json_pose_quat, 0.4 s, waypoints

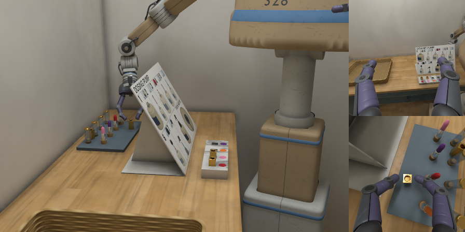R 72 -597 921, 52 33 -79, 53 -85 0, 31, tips 0 -24 146, 0 24 147. L 310 130 1329, 29 -95 -15, -96 -29 -3, 126, tips 0 75 146, 0 -74 147. Base. Camera 1201 169 1354, -85 -43 -30, -45 89 -1
{"right": {"position": [0.072, -0.597, 0.921], "rotation": [0.092, -0.909, -0.261, -0.313], "gripper": 0.031, "thumb": [0.000, -0.024, 0.146], "index": [0.000, 0.024, 0.147]}, "left": {"position": [0.310, 0.130, 1.329], "rotation": [0.379, 0.601, -0.461, 0.531], "gripper": 0.126, "thumb": [0.000, 0.075, 0.146], "index": [0.000, -0.074, 0.147]}, "base": [0.000, 0.000, 0.000]}

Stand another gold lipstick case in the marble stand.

{"right": {"position": [0.073, -0.597, 0.908], "rotation": [0.091, -0.909, -0.261, -0.313]}, "left": {"position": [0.310, 0.129, 1.329]}}
